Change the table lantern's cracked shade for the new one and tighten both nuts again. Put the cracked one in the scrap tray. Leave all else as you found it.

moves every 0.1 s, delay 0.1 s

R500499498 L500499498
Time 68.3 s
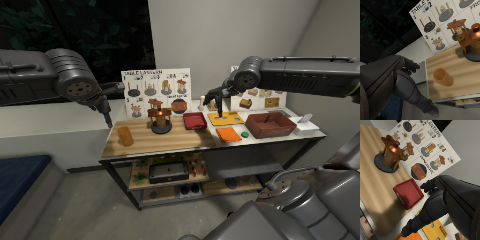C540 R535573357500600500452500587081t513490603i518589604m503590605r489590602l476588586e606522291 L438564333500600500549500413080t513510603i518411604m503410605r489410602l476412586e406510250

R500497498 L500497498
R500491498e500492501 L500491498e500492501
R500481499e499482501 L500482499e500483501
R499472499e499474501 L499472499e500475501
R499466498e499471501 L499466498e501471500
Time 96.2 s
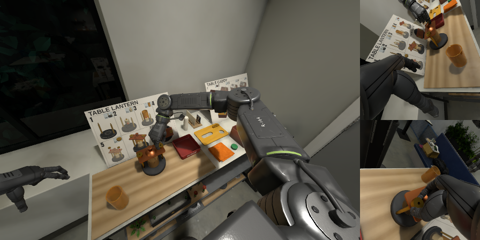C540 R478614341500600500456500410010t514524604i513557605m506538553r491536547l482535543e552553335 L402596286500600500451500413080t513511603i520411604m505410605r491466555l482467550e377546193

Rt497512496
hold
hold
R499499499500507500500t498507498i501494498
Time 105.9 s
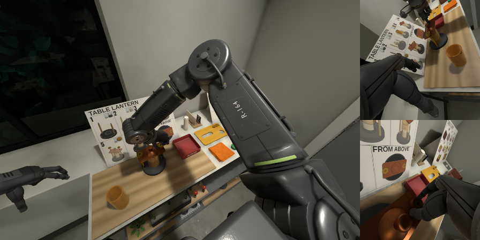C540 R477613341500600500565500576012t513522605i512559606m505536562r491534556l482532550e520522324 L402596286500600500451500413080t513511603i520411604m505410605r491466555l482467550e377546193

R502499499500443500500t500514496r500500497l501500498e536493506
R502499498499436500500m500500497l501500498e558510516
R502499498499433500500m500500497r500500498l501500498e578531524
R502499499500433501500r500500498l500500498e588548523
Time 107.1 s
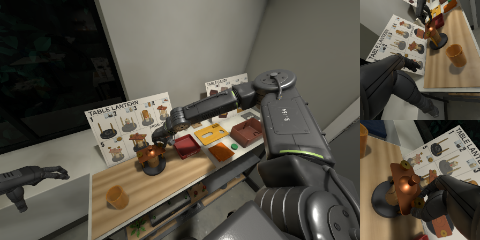C540 R478613340502600500403502526010t513524604i512557605m505537553r492534549l482534544e568539331 L402596286500600500451500413080t513511603i520411604m505410605r491466555l482467550e377546193

R500498501499444502500t499512497i503485496r500501499l500501499
R500499501499439502500
R500499500498435502500e468528511
R500499499498434501500
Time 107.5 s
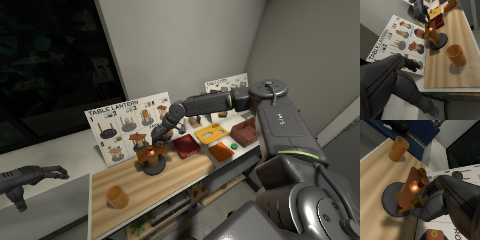C540 R477613341502600502406502466010t514524604i513557605m505537553r492535548l482535543e566548333 L402595286500600500451500413080t513511603i520411604m505410605r491466555l482467550e377546194

R500498499498441501500
R500499499498451501500t498512496r500501499e458506506
R500499499499468501500
R500499499499482500500
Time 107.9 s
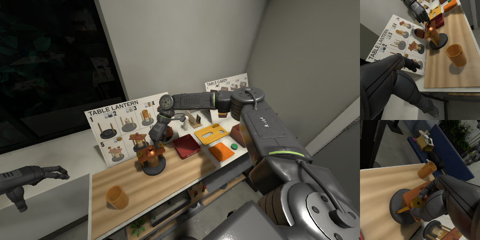C540 R477613341500600501448500415010t513524604i514556605m505537553r492535547l482535543e554553335 L402596286500600500451500413080t513511603i520411604m505410605r491466555l482467550e377546193

hold
hold
R501499499500500500500
hold
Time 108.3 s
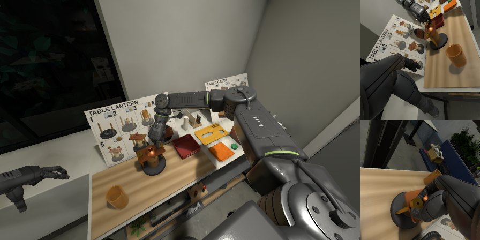C540 R477613341500600500462500408011t513523604i514556605m505537553r492536547l482535543e550553336 L402596285500600500451500413080t513511603i520411604m505410605r491466555l482467550e377546193

hold
hold
R500499499500507500500t500508498i501493498
R500499499500516500500t500501500i500499500
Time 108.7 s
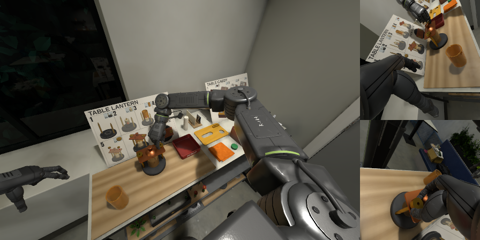C540 R477613341500600500461500408011t513523604i514556605m505537553r492536547l482535543e550553336 L402596285500600500451500413080t513511603i520411604m505410605r491466555l482467550e377546193

R500499499500535500500t500499500i500501500e525494497
R501499500501552500500t500499500i500502500
R502500500500564500500t500499500i500502500e545483490
R502499499500569501500t501498500i500502500
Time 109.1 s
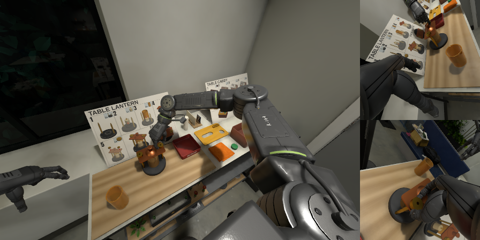C540 R477613341501600501428501430015t512521605i514559606m505537553r492536547l482535543e557551335 L402596285500600500451500413080t513511603i520411604m505410605r491466555l482467550e377546193

R501498498500564502500e526467489
R500498498500557502500
R500498497500551502500t500499500e500465493
R500499497499548502500
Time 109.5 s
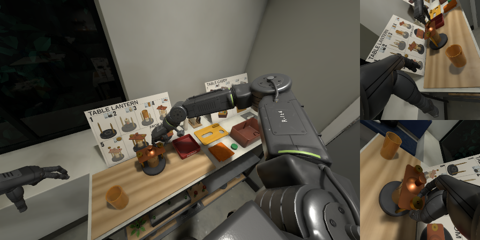C540 R477613342502600501400502494017t513519605i514560606m505537553r492536547l482535543e567542331 L402596286500600500451500413080t513511603i520411604m505410605r491466555l482467550e377546193

R500498497499547502500m500499504r500499504l500500502
R500498498500547502500i499500500m500500505r500499503l500499503e496503502
R500498500501554501500m500500506r500498506l501498505
R499498501501562501500m500500505r500500503l500499503e475509509
